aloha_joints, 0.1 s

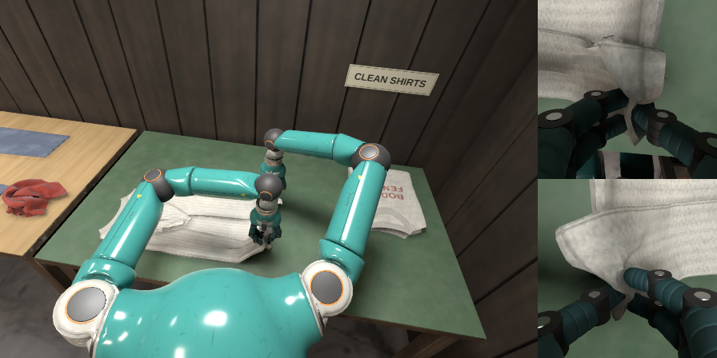R joints 140 66 -111 97 115 -74 -25, 534 -188 912, -1 0 -100, 24 97 0, 0, tips 0 -10 145, 12 5 146, -12 5 146. L joints 123 16 -67 98 -85 98 5, 335 -136 914, 1 2 -100, -24 -97 -2, 1, tips 0 13 145, 12 -5 147, -12 -6 147. Torso joints 375. Base. Camera -159 -53 1652, 71 -13 -69, -13 -99 5
[2.149, 0.285, -1.162, 1.712, -1.480, 1.719, 0.089, 0.01, 0.000, 0.013, 0.145, 0.012, -0.005, 0.147, -0.012, -0.006, 0.147, 2.448, 1.152, -1.933, 1.696, 2.007, -1.294, -0.436, 0.00, 0.000, -0.010, 0.145, 0.012, 0.005, 0.146, -0.012, 0.005, 0.146, 0.375, 0.000, 0.000, 0.000]

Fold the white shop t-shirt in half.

[2.195, 0.366, -1.155, 1.756, -1.405, 1.718, 0.077, 0.00, 0.000, -0.019, 0.126, 0.012, 0.022, 0.131, -0.012, 0.019, 0.132, 2.480, 1.100, -1.906, 1.641, 2.047, -1.341, -0.428, 0.00, 0.000, 0.019, 0.126, 0.012, -0.019, 0.132, -0.012, -0.019, 0.132, 0.374, 0.000, 0.000, 0.000]
